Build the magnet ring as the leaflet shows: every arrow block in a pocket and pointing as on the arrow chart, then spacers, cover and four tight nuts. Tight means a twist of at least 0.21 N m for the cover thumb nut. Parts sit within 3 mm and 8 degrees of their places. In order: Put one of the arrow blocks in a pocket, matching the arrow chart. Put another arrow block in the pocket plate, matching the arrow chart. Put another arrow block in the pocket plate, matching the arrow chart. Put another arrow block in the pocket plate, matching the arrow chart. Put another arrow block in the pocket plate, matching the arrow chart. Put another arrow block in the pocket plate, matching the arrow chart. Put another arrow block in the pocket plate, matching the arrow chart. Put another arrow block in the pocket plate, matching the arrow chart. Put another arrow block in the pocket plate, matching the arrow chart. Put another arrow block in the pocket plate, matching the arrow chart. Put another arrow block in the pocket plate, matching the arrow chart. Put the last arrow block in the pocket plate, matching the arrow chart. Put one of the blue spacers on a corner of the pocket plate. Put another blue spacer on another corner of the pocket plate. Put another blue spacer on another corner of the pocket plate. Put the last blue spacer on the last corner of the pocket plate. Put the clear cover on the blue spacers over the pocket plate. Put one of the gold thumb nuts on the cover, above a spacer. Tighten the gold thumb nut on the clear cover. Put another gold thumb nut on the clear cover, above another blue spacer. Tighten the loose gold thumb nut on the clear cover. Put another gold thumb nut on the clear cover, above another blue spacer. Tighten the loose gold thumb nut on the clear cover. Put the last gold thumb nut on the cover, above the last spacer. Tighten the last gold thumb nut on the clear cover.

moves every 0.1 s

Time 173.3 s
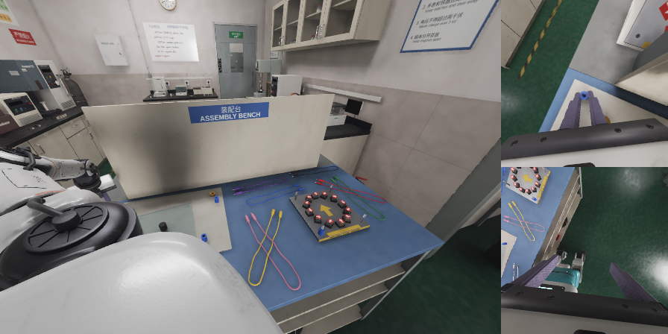C532 R577514234500600500559500419128e581481167 L337636385473593526568500573019e391541310 E554532

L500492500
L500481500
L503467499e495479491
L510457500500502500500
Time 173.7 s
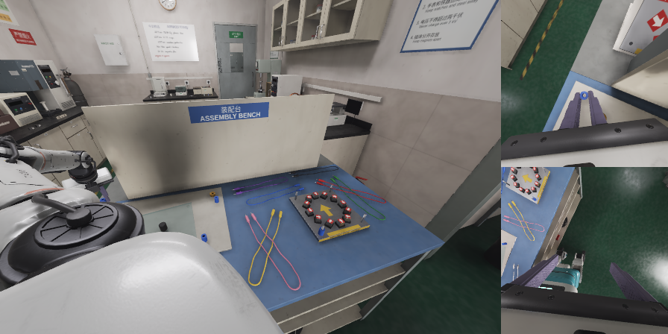C532 R577514234500600500559500419128e581481167 L337628385472593526568500573019e390535308 E554532

L525459503500507500500
L541470505500511499500
L554484505500514499500
L561495506500516499500e502479490
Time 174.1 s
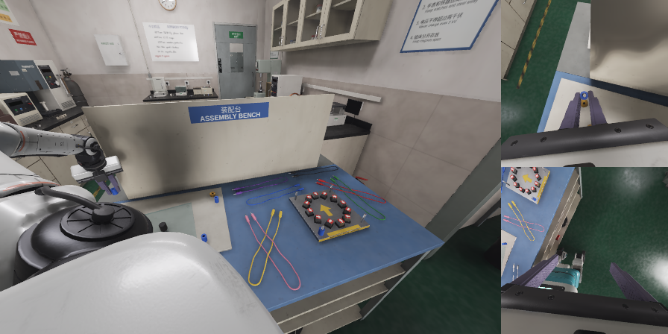C532 R577514234500600500559500419128e581481167 L357614387477592530580500560019e390520302 E554532

L564500506500516499500e502486495
L564501505499516499500e503490499
L564501505499516499500
L564501505500517499500
